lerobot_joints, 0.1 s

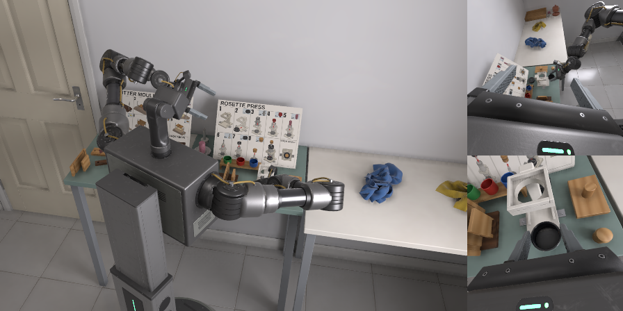R joints 77 40 -111 122 -19 -54 -71, 535 -139 63, 67 33 -67, 43 -90 0, 57. L joints 118 43 -59 143 -65 2 -53, 398 74 488, 47 -73 -50, -88 -31 -37, 110. Torso joints 789. Base. Camera -741 -832 1368, 65 45 -61, 57 -82 1
{"right_j1.pos": 76.9, "right_j2.pos": 40.4, "right_j3.pos": -110.9, "right_j4.pos": 121.8, "right_j5.pos": -19.2, "right_j6.pos": -54.4, "right_j7.pos": -70.7, "right_grip.pos": 52, "left_j1.pos": 117.8, "left_j2.pos": 43.1, "left_j3.pos": -59.2, "left_j4.pos": 143.1, "left_j5.pos": -64.6, "left_j6.pos": 2.0, "left_j7.pos": -53.0, "left_grip.pos": 100, "t1.pos": 789.1, "forward.pos": 0.0, "left.pos": 0.0, "turn_left.pos": 0.0}

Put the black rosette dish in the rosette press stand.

{"right_j1.pos": 75.4, "right_j2.pos": 38.1, "right_j3.pos": -110.9, "right_j4.pos": 119.1, "right_j5.pos": -18.6, "right_j6.pos": -54.8, "right_j7.pos": -71.0, "right_grip.pos": 43, "left_j1.pos": 117.7, "left_j2.pos": 43.3, "left_j3.pos": -59.2, "left_j4.pos": 143.1, "left_j5.pos": -64.5, "left_j6.pos": 2.1, "left_j7.pos": -53.1, "left_grip.pos": 100, "t1.pos": 789.1, "forward.pos": 0.0, "left.pos": 0.0, "turn_left.pos": 0.0}
